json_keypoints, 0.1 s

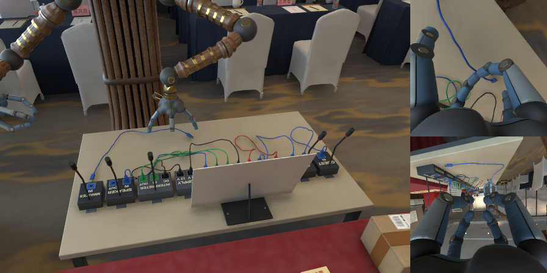R 526 -425 225, 9 90 -43, -59 40 70, 38, tips 0 -29 179, 29 0 179, 0 29 179, -29 0 179. L 484 183 62, 0 0 -100, -100 8 0, 0, tips 0 8 164, 116 0 177, 1 -8 164, -115 0 177. Base. Camera 1773 102 965, -79 15 -60, 19 98 0
{"right": {"points": [514.2, -532.5, 276.1, 542.7, -436.3, 204.3, 508.4, -413.3, 244.8], "thumb": [0.0, -28.6, 179.2], "index": [28.9, -0.1, 179.1], "middle": [0.1, 28.8, 178.6], "ring": [-28.8, -0.2, 178.6]}, "left": {"points": [483.9, 183.4, 182.0, 474.2, 183.7, 61.9, 494.1, 182.1, 62.0], "thumb": [0.0, 7.5, 163.8], "index": [115.8, 0.3, 177.1], "middle": [0.8, -8.1, 163.6], "ring": [-115.4, 0.1, 177.1]}, "base": [0.0, 0.0, 0.000]}

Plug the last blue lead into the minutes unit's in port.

{"right": {"points": [514.6, -532.9, 275.8, 542.9, -436.5, 204.2, 508.9, -413.7, 244.3], "thumb": [0.0, -28.7, 179.2], "index": [28.9, -0.2, 179.0], "middle": [0.0, 28.1, 179.0], "ring": [-28.9, -0.2, 178.6]}, "left": {"points": [482.6, 169.9, 162.6, 472.8, 170.9, 42.6, 492.8, 169.2, 42.6], "thumb": [0.0, -5.1, 152.5], "index": [115.8, 0.3, 176.9], "middle": [0.2, 12.2, 146.1], "ring": [-115.9, 0.1, 176.7]}, "base": [0.0, 0.1, 0.000]}
